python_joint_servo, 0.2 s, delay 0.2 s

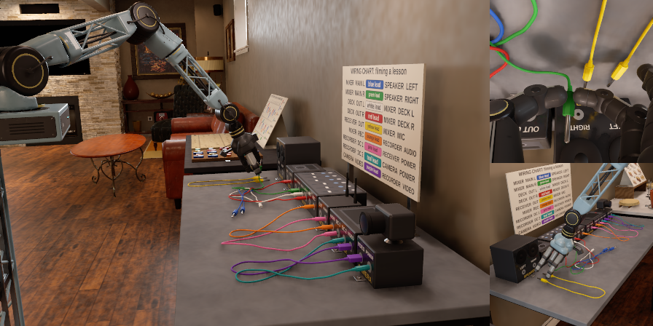R joints -41 67 -24 81 36 14 -78, 868 334 55, 43 1 -90, 15 99 8, 6, tips 0 -17 159, 30 92 177, 0 12 161, -30 101 174. Torso joints 643. Camera 285 -1398 469, 29 94 -20, 95 -30 -3
arm.servo_j([-0.718, 1.176, -0.425, 1.419, 0.631, 0.237, -1.367])
arm.gripper.move(0.006)
arm.move_thumb(0.000, -0.017, 0.159)
arm.move_index(0.030, 0.092, 0.177)
arm.move_middle(0.000, 0.012, 0.161)
arm.move_ring(-0.030, 0.101, 0.174)
torso.move(0.643)

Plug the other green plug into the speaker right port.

arm.servo_j([-0.608, 1.147, -0.280, 1.511, 0.620, 0.104, -1.450])
arm.gripper.move(0.000)
arm.move_thumb(0.000, -0.006, 0.153)
arm.move_index(0.030, 0.094, 0.176)
arm.move_middle(0.000, -0.005, 0.150)
arm.move_ring(-0.030, 0.108, 0.170)
